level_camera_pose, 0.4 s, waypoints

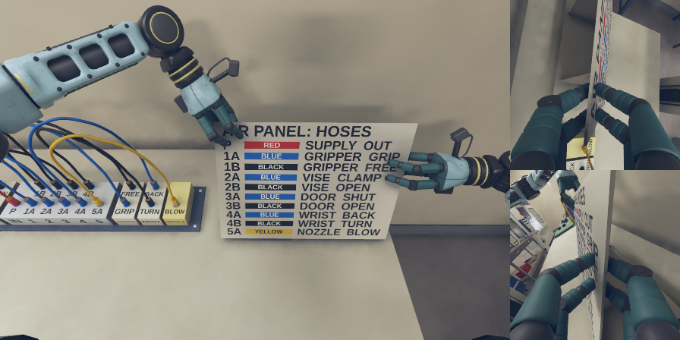R 304 455 325, -97 19 17, 24 47 85, 0, tips 19 -5 129, 19 7 131, -19 7 131, -19 -5 130. L -51 390 364, 49 83 -27, 8 -36 -93, 0, tips 19 5 130, 19 -6 130, -19 -7 130, -19 5 128. Base. Head 0 54. Camera 646, 0 81 58, 100 0 0
R576614331403519517524547585000t500500500i500500500m500500500r500500500 L487598341549583473508464407000t500500500i500500500m500500500r500500500 B500500500 E500500

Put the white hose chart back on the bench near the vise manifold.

R576601331403519517524547585000t500530478i500458458m500457458r500541461 L487585341549583473509465407000t500469477i500543459m500541461r500464468
